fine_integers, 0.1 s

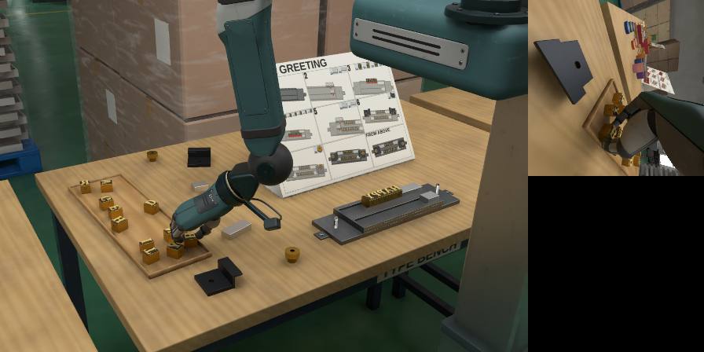R 405 313 878, 58 -8 -81, 14 99 0, 11, tips 15 28 124, 15 64 125, 7 44 71. Base. Camera -449 705 1450, 76 -49 -43, -54 -84 1
40508,31250,87807,1842,25143,-534,1143,1508,2770,12427,1530,6445,12521,651,4381,7062,0,0,0

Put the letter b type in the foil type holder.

40527,31170,89085,1832,25225,-575,0,1508,3270,12327,1597,6065,12436,651,4381,6762,3,1,-1
